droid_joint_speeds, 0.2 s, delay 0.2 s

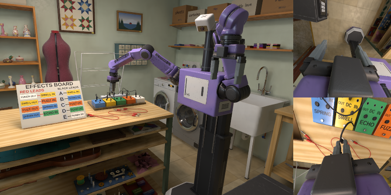R joints 135 20 -54 76 47 -69 22, 421 -667 1036, 5 -9 -99, -93 -36 -1, 11. L joints 170 -20 -47 93 59 -115 -7, 383 395 1303, 0 0 -100, 0 -100 0, 94. Torso joints 775. Base. Camera 1002 859 1413, -50 -83 -26, -86 51 3

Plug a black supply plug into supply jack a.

[-0.62, 0.10, -0.25, -0.37, -0.01, 0.76, 0.52, 1.00, 0.00, 0.01, -0.01, 0.00, 0.00, 0.00, -0.01, 0.00, 0.000, 0.000, 0.000, 0.00]
